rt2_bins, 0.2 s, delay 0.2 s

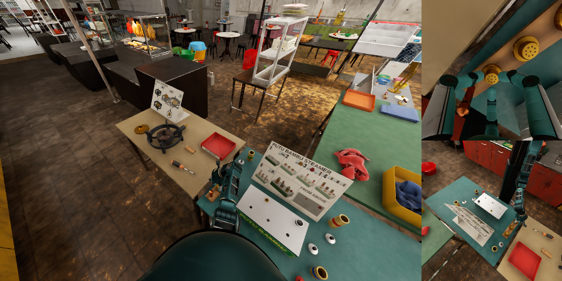R 525 -23 59, -1 0 -100, -36 -93 0, 30, tips 0 -25 151, 19 11 151, -19 11 151. Base. Camera 111 5 898, 69 4 -72, 6 -100 0

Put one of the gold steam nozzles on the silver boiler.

0 128 128 128 128 128 128 188 128 128 128 129 128 128 128 128 128 128 128 128
